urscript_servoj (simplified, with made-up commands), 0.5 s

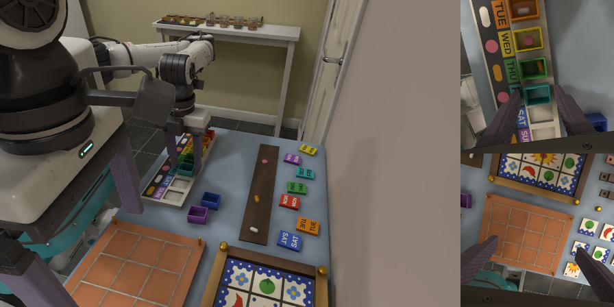R joints 123 52 -83 118 -55 108 -107, 318 -209 224, 0 0 -100, 0 -100 0, 128. L joints 86 47 -77 137 -85 99 -6, 295 159 41, 0 1 -100, 99 -11 0, 55. Torso joints 241. Base. Camera 474 -357 504, -9 78 -62, 99 14 3
right: servoj([2.1414, 0.9104, -1.4403, 2.0679, -0.9599, 1.8861, -1.8604])
right: rq_move(0)
left: servoj([1.4925, 0.8158, -1.3434, 2.3879, -1.4824, 1.7321, -0.1086])
left: rq_move(146)
set_torso([0.241])
set_base([0.000, 0.000, 0.0000])

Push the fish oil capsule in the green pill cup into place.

left: servoj([1.5289, 0.8163, -1.3171, 2.3787, -1.4283, 1.7510, 0.1151])
left: rq_move(126)
set_base([0.000, 0.000, 0.0001])
